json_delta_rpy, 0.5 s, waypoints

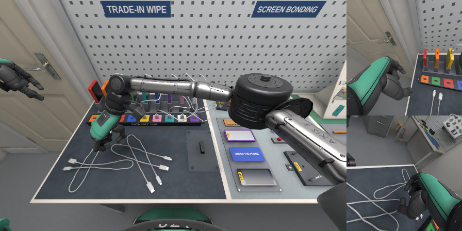R 339 208 90, 0 1 -100, -67 75 1, 9, tips 17 29 106, 18 64 108, 6 43 75, -10 40 67, -21 39 59. L 429 409 253, 16 -23 -96, -82 -57 0, 26, tips 15 -19 124, 15 -75 126, 6 -44 74, -10 -41 66, -21 -39 60. Base. Head 0 43. Camera 118 0 489, 67 0 -74, 0 -100 0

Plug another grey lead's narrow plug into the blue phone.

{"right": {"position": {"x": 2.9, "y": -4.6, "z": -95.5}, "rotation": {"roll": 0.0, "pitch": -0.2, "yaw": 0.0}, "thumb": {"thumb_x": 0.1, "thumb_y": -0.3, "thumb_z": 0.0}, "index": {"index_x": -0.1, "index_y": -0.2, "index_z": 0.6}, "middle": {"middle_x": 0.0, "middle_y": 0.0, "middle_z": 0.1}, "ring": {"ring_x": -0.1, "ring_y": 0.1, "ring_z": -0.6}, "little": {"little_x": 0.2, "little_y": 0.0, "little_z": 0.0}}, "left": {"position": {"x": 0.1, "y": 0.0, "z": 0.4}, "thumb": {"thumb_x": 0.1, "thumb_y": -0.5, "thumb_z": 0.1}, "index": {"index_x": -0.1, "index_y": -0.3, "index_z": -0.2}, "middle": {"middle_x": 0.0, "middle_y": 0.2, "middle_z": -0.2}, "ring": {"ring_x": 0.0, "ring_y": -0.1, "ring_z": 0.2}, "little": {"little_x": 0.2, "little_y": 0.0, "little_z": 0.0}}, "base": {"forward": 0.0, "left": 0.1, "turn_left": 0.0}}
